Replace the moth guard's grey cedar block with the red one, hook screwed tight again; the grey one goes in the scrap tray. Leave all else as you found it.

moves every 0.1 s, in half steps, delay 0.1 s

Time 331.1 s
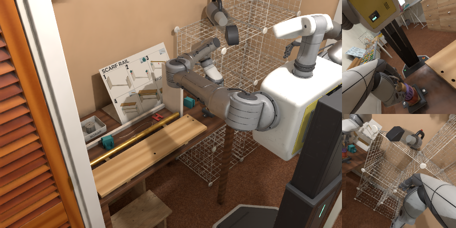C539 R658717627500600500436500577104t509490633i525612635m507613635r489613631e718611558 L549748596500600500433500574020t516467634i526430635m506432634r489436632e505680538

L498498497500496500500t500501500i500499500m500499500
L498498497500494500500r500499500e499492503
L498498497500484500500i500499499r500498500e491492496
L499498498501450502500t500501500m500499500r500498500
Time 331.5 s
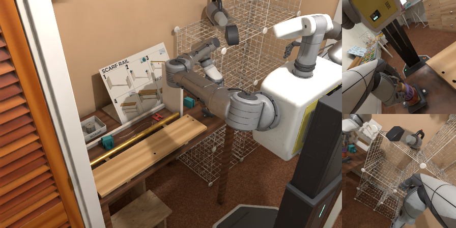C539 R658717627500600500436500577104t509490633i525612635m507613635r489613631e718612558 L549748596500600500431500572022t515468634i526429636m506431634r489435632e504680538

L498498497501412502500t500503500i500497500m500497500r500496500
L497500495502392499500t499506500i500494500m500492500r500492500e414494432
L498498494502388496500t499506500i499495500m500492500r500490500
L500496496503388498500r500492500
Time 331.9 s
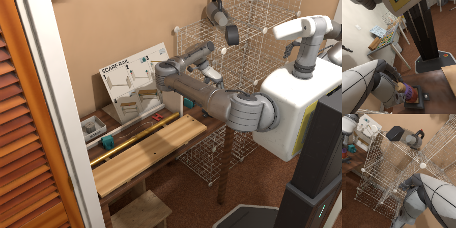C539 R658717627500600500436500577104t509490633i525612635m507613635r489613631e718612558 L549748596498600499404498526029t515471634i526425635m506427635r489430632e492679529

L500498496503392498500m500499500e446434445
L501496497503406498500
L501496494503420498500e477458472
Re498502508 L506500491502428496500m500501500e471546462
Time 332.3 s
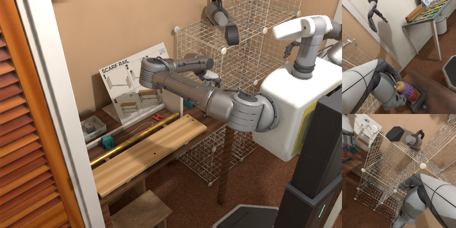C539 R658717627500600500436500577104t509490633i525612635m507613635r489613631e718612558 L548748596498600499412498452037t514475634i525423635m506422635r489422632e481666518

L506500491502418496500e471612454
L500500496504402500500e490634466
L499498498506392501500
L503496501504390500500
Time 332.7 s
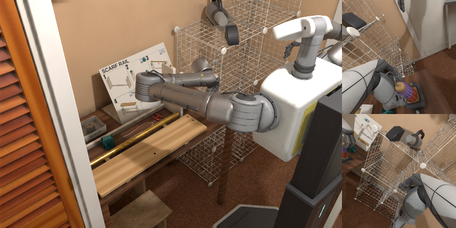C539 R658717627500600500436500577104t509490633i525612635m507613635r489613631e718612558 L549748595500600498455498411037t514475634i525423635m506423635r489422632e476682511

L506498501503388501500e553572542
L504498500502390503500
L502496496502426503500
L501496497502468503500
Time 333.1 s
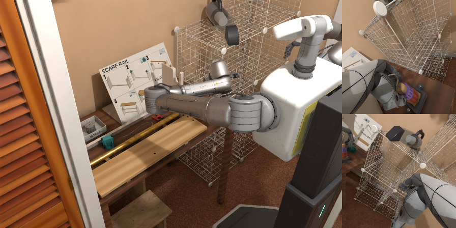C539 R658717627500600500436500577104t509490633i525612635m507613635r489613631e719612558 L549748596501600500533499406037t514475634i525423635m506423635r489422632e486698517

L498498497
hold
Lr500502500
Lt501496500i500503500m500503500r500505500
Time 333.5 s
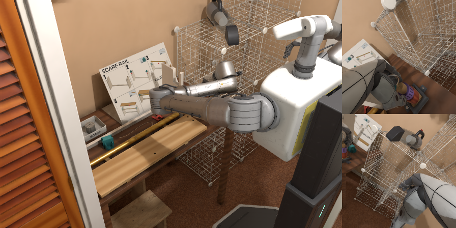C539 R658717627500600500436500577104t509490633i525612635m507613635r489613631e718612558 L549748595500600501546501411037t514475634i525423635m506423635r489422632e489700519

Li500507500m500507500r500506500
Lt501496500i500509500m500506500r500506500
Lt500497500i500504500r500505500
Lt500497500i500503500m500503500
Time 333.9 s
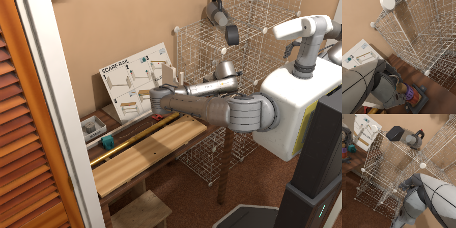C539 R658717627500600500436500577104t509490633i525612635m507613635r489613631e718612558 L549748595499600500546501411027t515472634i525429635m506429635r489429632e489700519

Lt500497500i500499500
Lt501496500m500502501
Lt501491498i499505499m500501500r500503500
Lt502481494i499512496m500504498
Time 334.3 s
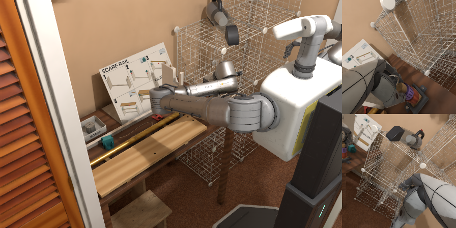C539 R658717627500600500436500577104t509490633i525612635m507613635r489613631e718612558 L549748595499600500546501411023t515469634i525429635m506431635r489432632e489700519

L499498498500502500500t501481493i499513496m500505497
L499498498499536498500t501483495m500505498r500501500e475478483
L499498498499580498500t500488497i498511498m500504499r500502500
L497498495500608500500t501486496i498512497e440440450
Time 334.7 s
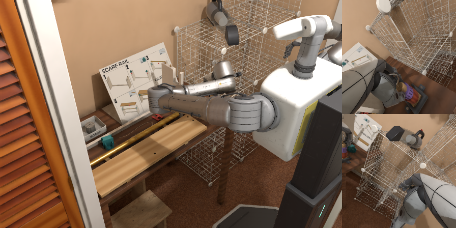C539 R658718627500600500436500577104t509490633i525612635m507613635r489613631e718612558 L549748596500600500529500404019t516467633i525431635m506432634r489435632e487699518

L497500495500614500500t501484496
L498500497499610498500t501484496i499511497
L500500496498606497500t500486496i499510497m500503499e489390509
Re498498504 L498500497500596496500t500489496i499509497e510372531
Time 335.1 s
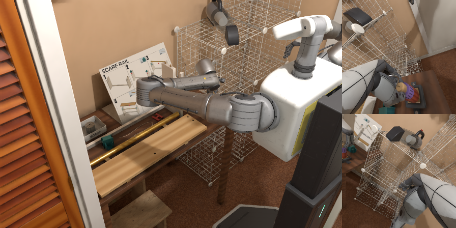C539 R658717627500600500436500577104t509490633i525612635m507613635r489613631e719612558 L549748595498600499452498412019t516467634i525431635m506433635r489436632e477684511

L494500499501582497500t500491497i499507498m500502499
L494500499499572498500t500492498e521484529
L498498497500578500500t500490498i499509498e519560523
L498500494497594499500t500488497i499510497
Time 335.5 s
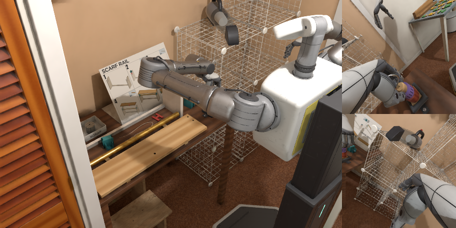C539 R658717627500600500436500577104t509490633i525612635m507613635r489613631e718612558 L549748596499600501411499454019t516467634i525430635m506433634r489436632e480667517

L500500496497608499500t500488496i499511497m500503499
L502500496497614499500t500489497i499509498r500501500
L503502498497616499500t500490497m500502500
L501502497497616502500t500490498e603498584
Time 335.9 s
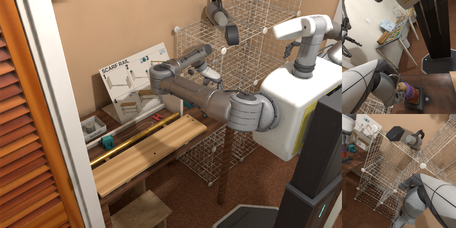C539 R658717627500600500436500577104t509490633i525612635m507613635r489613631e718612558 L549748596500600501404500529019t516467634i525430636m506433634r489437632e489680526

L501500497497594502500t500491498
L500500496498550504500t499492498i499508498e554490537
L497500495499516503500t499493498
Lt499496499i499506499m500501500
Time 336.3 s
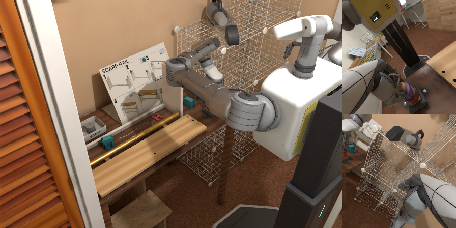C539 R658717627500600500436500577104t509490633i525612635m507613635r489613631e718612558 L549747596500600500433500574019t516467634i525430636m506433635r489437632e504679538

Lt499497499i499505499m500499500
Lt499496499m500500499
Lt499496499
Lt499496499m500501500
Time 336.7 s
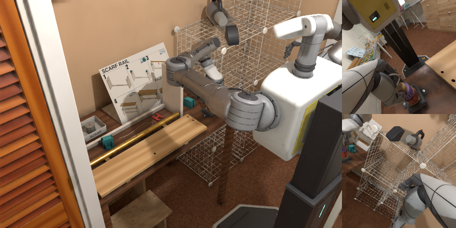C539 R658717627500600500436500577104t509490633i525612635m507613635r489613631e718611558 L549748596500600500433500574020t516468634i525430636m506432634r489437632e505679539

L499500498500498500500t500499500i500502500m500500501
L499500498500496500500t500501500i500499500
L499502498500494500500m500499500r500499500
L500500496500486500500t500501500i500499500m500499500r500498500
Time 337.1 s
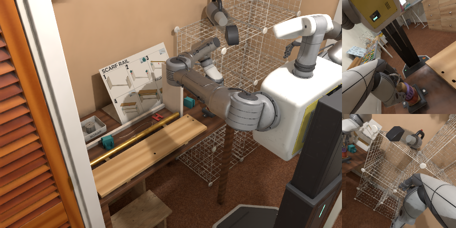C539 R658717627500600500436500577104t509490633i525612635m507613635r489613631e718611558 L549748596500600500432500573022t515469634i525429636m506432635r489437632e505679539

L500500496501454502500t500501500i500499500m500498500r500498500e463498476
L498500497501416502500t500503500i500497500m500497500r500497500
L497498495502394499500t499506500i500493500m500493500r500492500e415492433
L497498495503388498500i500494499m500492500r500490500
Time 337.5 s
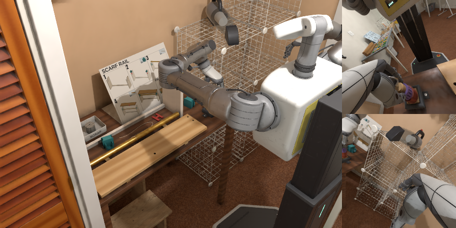C539 R658717627500600500436500577104t509490633i525612635m507613635r489613631e718612558 L549748596498600500408499539027t515471634i525427636m506428635r489434632e497678533

L497498495502388499500i500497499m500493500r500490500e429462434
Re499506503 L501498497503390498500m500497501e448426448
L502498496503406498500m500499501
L503496493502424496500m500501500
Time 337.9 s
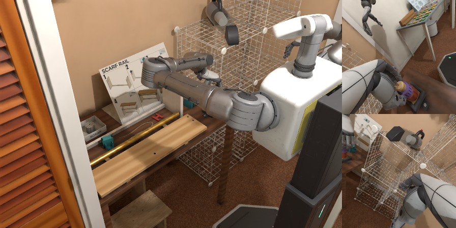C539 R658718627500600500436500577104t509490633i525612635m507613635r489613631e719612558 L548748596498600499408498461038t514475634i525422635m506421635r489423632e483669520

L503496493502434496500m500502500e478496473
Re498498508 L505500492503432498500e466590458
L503500493503414498500e471644454
L498498497504398500500
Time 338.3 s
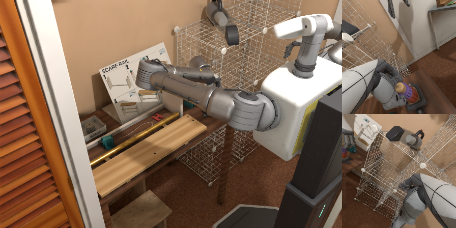C539 R658717627500600500436500577104t509490633i525612635m507613635r489613631e718612558 L549748595499600498439498421037t514476634i525422635m506423635r489423632e478668514

L500496500504390500500
L506496501503388501500
L504498500501388502500
L503496498502406503500e559544552
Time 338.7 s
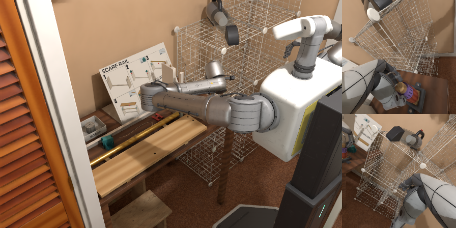C539 R658717627500600500436500577104t509490633i525612635m507613635r489613631e718612558 L549748595501600499514499401037t514476634i525422635m506423635r489423632e480691513

L501498497502446503500
hold
hold
hold
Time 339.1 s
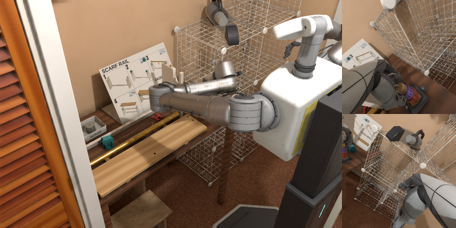C539 R658717627500600500436500577104t509490633i525612635m507613635r489613631e718612558 L549748595500600500546500411037t514476634i525422635m506423635r489423632e488698519

hold
Lt500499500m500501500r500502500
Lt501496500i500504500m500505500r500505500
Lt501495500i500507500m500505500r500506500
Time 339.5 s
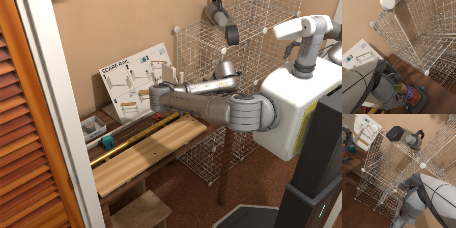C539 R658717627500600500436500577104t509490633i525612635m507613635r489613631e718612558 L549748595500600500546500411036t514475634i525423635m506424635r489424632e488698520

Li500505500m500505500r500506500
Lt501496500i500505500m500505500r500505500
Lt501496500i500504500
hold
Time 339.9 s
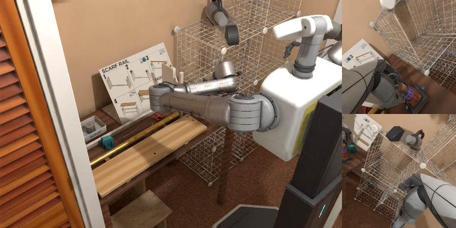C539 R658717627500600500436500577104t509490633i525612635m507613635r489613631e718612558 L549748595500600500546500411024t515470634i525429635m506431636r489431632e488697520

L501498497t500494498i499503499m500501499r500503500
L501498497500502500500t501486495i498508497m500503498r500503500
L501498497500536500500t501483495i498510497m500504498
L499498498500580500500t501485496e450462458
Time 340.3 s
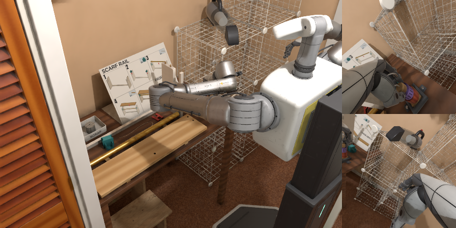C539 R658717627500600500436500577104t509490633i525612635m507613635r489613631e718612558 L549748596500600500543500410019t516467633i525430635m506433634r489434632e488697520

L497498495500606500500t501483495i499512496m500505499r500501500
L497498495499614498500t501484495r500502500e451428460
L498498497501612497500t501485496i499512497
L501500497500608496500t500486496e493384512
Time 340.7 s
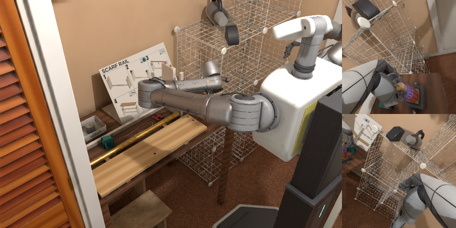C539 R658717627500600500436500577104t509490633i525612635m507613635r489613631e718612558 L549748595498600499469499405019t516466633i525430635m507433635r489436632e478687512

Re498502504 L498498497500596496500t500487496m500504499e515364535
L494498499501578497500t500487496i499511497m500503499
Re498506497 L496498500500566500500t500489497i499508498e522484527
L496498498500570500500t500491498m500502500e515568519
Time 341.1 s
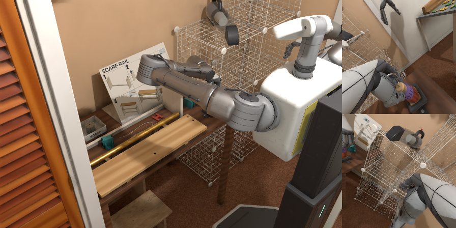C539 R658718627500600500436500577104t509490633i525612635m507613635r489613631e718612558 L549748596499600500418499442019t516467634i525430636m507434635r489437632e480663516

L497500495497590499500t499492498i499507498
L500500496497606499500t499492498
L503500498497614499500t499493498i499506498m500501499
L503500498498614501500t499494498
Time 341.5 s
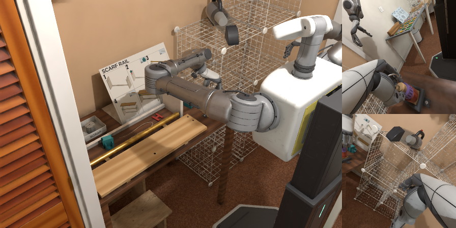C539 R658717627500600500436500577104t509490633i525612635m507613635r489613631e718612558 L548748596500600501400500505019t516467634i525430636m506434635r489437632e485676522

L502500496497614502500t499494498i499507498e601512580
L501498497497602502500t499492498
L501498497497560502500t499488497i499510498m500502500
L500498496499522503500t500486496i499511497m500503500
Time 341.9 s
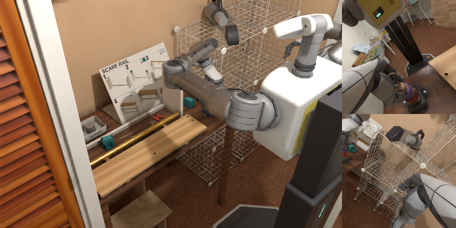C539 R658717627500600500436500577104t509490633i525612635m507613635r489613631e718611558 L549748596501600500430501571020t516467634i525430635m506434634r489437632e502680537

Lt499487496
Lt499489497i499509497m500502499
L499500498t499490498i499508498
Lt499491498
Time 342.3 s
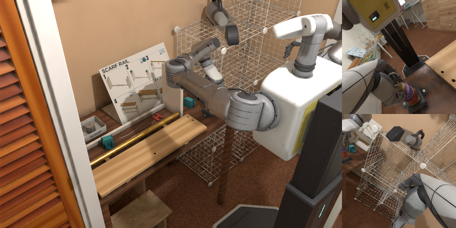C539 R658717627500600500436500577104t509490633i525612635m507613635r489613631e718611558 L549748596500600500433500574019t516467634i525430635m506434634r489437632e504680538

Lt499495499i500504499m500501500
L500500496500498500500t500500499i500501500m500501500
L498500497500494500500t500501500i500499500m500499500r500499500
L498500497500492500500
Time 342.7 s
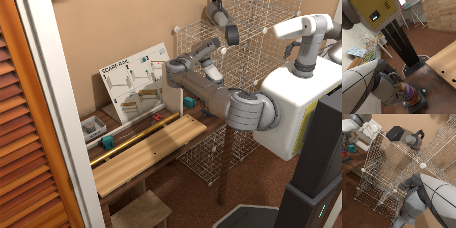C539 R658717627500600500436500577104t509490633i525612635m507613635r489613631e718611558 L549748596500600500432500573021t516468634i525429636m506434634r489437632e505680538

L498500497500468500500t500501500i500499500r500498500e477496486
L500500496501428502500i500499500m500498501r500498500
L498498497501398502500t499505500i500496500m500494501r500495500e417492437
L497498495502386499500t499507500i500495500m500490500r500490500
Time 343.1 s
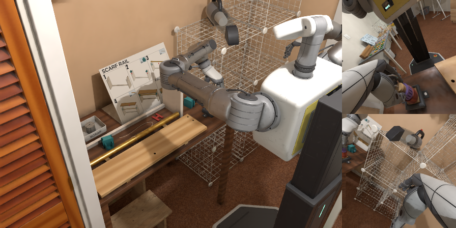C539 R658717627500600500436500577104t509490633i525612635m507613635r489613631e718612558 L549748596498600500411499545025t515470634i525427636m506430635r489434632e498680534

L497498495503386498500m500490500r500490500e420474427
L498498497503392498500t500503500m500492500r500492500
L501498497503400498500m500497501e459432458
L502496496503412498500m500502500e473442469
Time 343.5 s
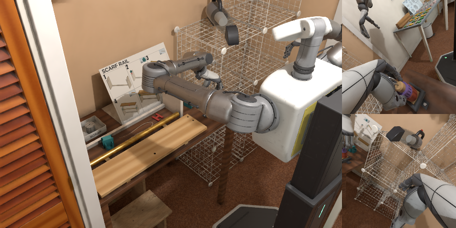C539 R658717627500600500436500577104t509490633i525612635m507613635r489613631e718613557 L548748596498600499406498467039t514476634i525423636m506419635r489423632e482674520

Re499494513 L505496492502424496500m500503500e473508465
L506500491502424496500e471596454
L501502494503408498500m500501500e486638459
L499498498504392500500
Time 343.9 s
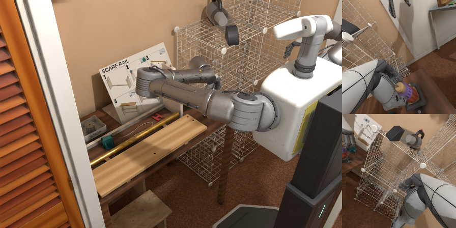C539 R658718627500600500436500577104t509490633i525612635m507613635r489613631e718612558 L549748595499600498440498420038t514476634i525423636m506422635r489422632e477675512

L503494501506384501500
L504498500504384502500
L504498500504384502500e566558555
L503496498502400503500e563526562
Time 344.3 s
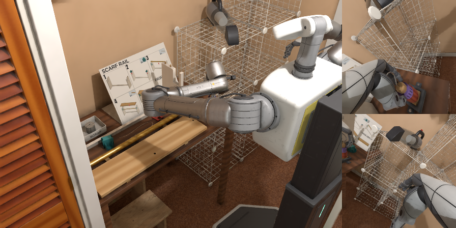C539 R658717627500600500436500577104t509490633i525612635m507613635r489613631e718612558 L549748595501600499518499402038t514476634i525422636m506422635r489422632e482697512

L501496497502440503500
hold
hold
L501498497
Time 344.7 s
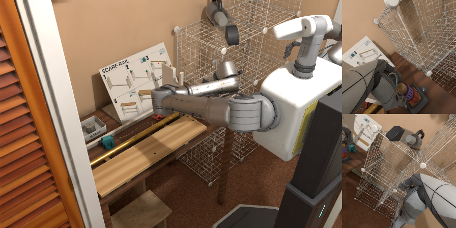C539 R658717627500600500436500577104t509490633i525612635m507613635r489613631e718612558 L549748595500600500553500415038t514476634i525422636m506422635r489422632e490701520

Lt500498500i500504499m500502500r500503500
Lt501495500i500507499m500505500r500506500
Lt501492500i500506500m500508500
Lt501496500i500504500m500504500r500506500
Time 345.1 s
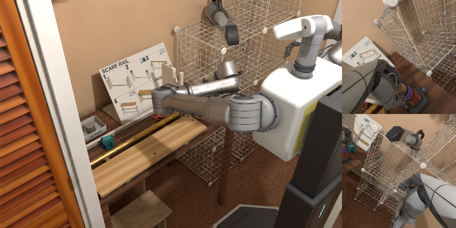C539 R658717627500600500436500577104t509490633i525612635m507613635r489613631e718612558 L549748596500600500553500415030t515473634i525428635m506426635r489426632e490701521

Lt500497500i500504500m500504500
Lt500499500i500501500m501500500r500505500
Lt501488497i499507498m500503499r500504500
Lt501484495i499508497m500503498
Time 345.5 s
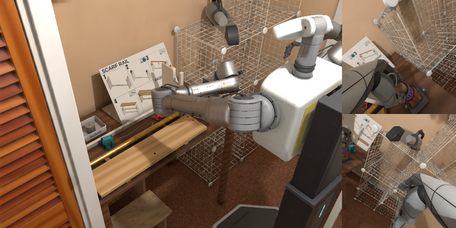C539 R658717627500600500436500577104t509490633i525612635m507613635r489613631e718612558 L549748596500600500553501415024t515470634i525430635m507430635r489432632e490701521

L501498497500506500500t501489497i499506498m500502499
L498498497500528500500t500488497i499509498m500504499r500502500
L498498497500550500500t501486496i498511497m500505499
L498498497500558500500t501484495i498512497m500506499e461472468
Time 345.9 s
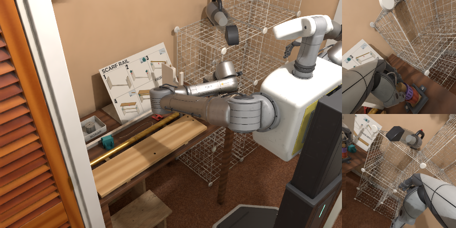C539 R658717627500600500436500577104t509490633i525612635m507613635r489613631e718612558 L549748596499600500541500409020t516467633i525431635m507431635r489435632e489700519

L498498497499560498500t501482494
L498498497499560498500t501481494i499514496
L498498497501560497500t501482495r500501500e469466474
L501498497501560497500t500485496i499512497
